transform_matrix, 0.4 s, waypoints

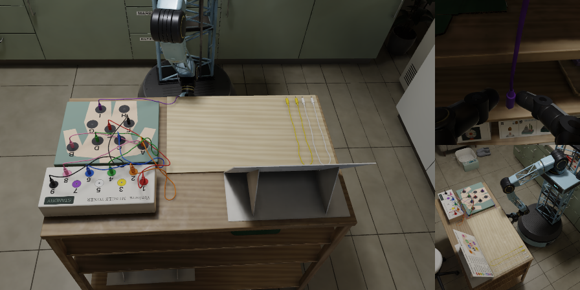R 543 -89 549, 84 -18 -50, -23 -97 -4, 20, tips 0 -23 176, 30 122 159, 0 20 178, -30 121 161. Base. Camera 1691 -246 1970, -58 16 -80, 19 98 6
matrix: 0.482 -0.232 0.845 0.543 -0.152 -0.972 -0.180 -0.089 0.863 -0.041 -0.504 0.549; gripper: 0.020; thumb: 0.000 -0.023 0.176; index: 0.030 0.122 0.159; middle: 0.000 0.020 0.178; ring: -0.030 0.121 0.161
base: 0.000 0.000 0.000

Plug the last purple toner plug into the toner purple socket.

matrix: 0.481 -0.232 0.846 0.536 -0.152 -0.972 -0.179 -0.088 0.863 -0.043 -0.503 0.564; index: 0.030 0.126 0.156; middle: 0.000 0.021 0.178; ring: -0.030 0.124 0.157
